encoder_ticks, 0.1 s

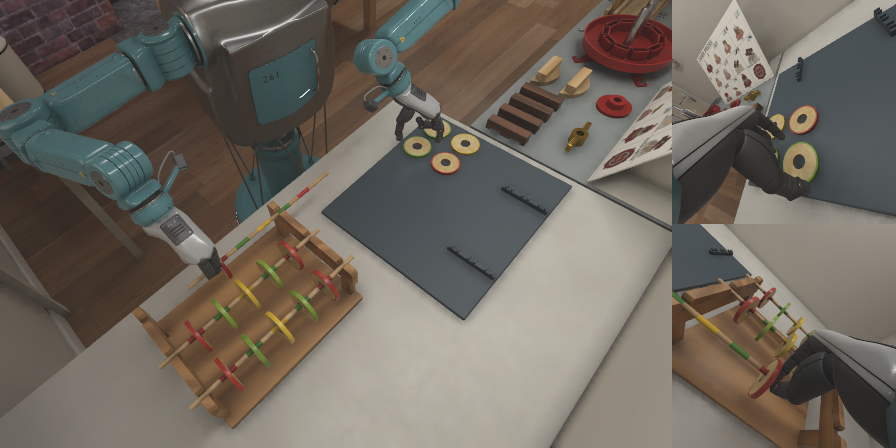R joints 110 82 -85 107 82 -64 20, 543 -416 106, 0 0 -100, 99 12 0, 0, tips 15 36 124, 17 54 125, 6 45 66. L joints 121 23 -108 115 71 -99 133, 518 128 47, 1 0 -100, -73 -69 -1, 48, tips 15 -4 125, 15 -90 126, 7 -43 74. Torso joints 169. Base. Camera 979 -421 742, -47 30 -83, 62 78 -7
3303,2986,1081,3270,2979,1315,2278,0,15,36,124,17,54,125,6,45,66,3423,2314,824,3354,2858,916,3561,48,15,-4,125,15,-90,126,7,-43,74,169,0,0,2048

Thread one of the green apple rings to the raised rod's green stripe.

3289,2999,1095,3172,3030,1327,2155,0,16,40,123,17,50,124,6,45,66,3423,2313,824,3354,2858,916,3561,48,15,-3,125,15,-90,126,7,-44,74,169,0,0,2048
